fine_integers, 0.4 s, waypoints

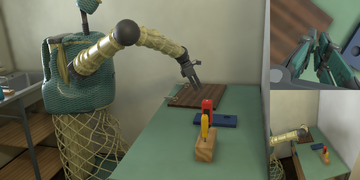R 740 -111 141, 41 6 -91, 11 -99 -2, 8. Base. Camera 719 -1739 702, -21 92 -32, 98 18 -9
73988,-11139,14064,-30260,-1593,-6523,843,0,0,0

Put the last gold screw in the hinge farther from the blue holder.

71893,5461,14361,-29320,-2761,-6128,845,8,1,1
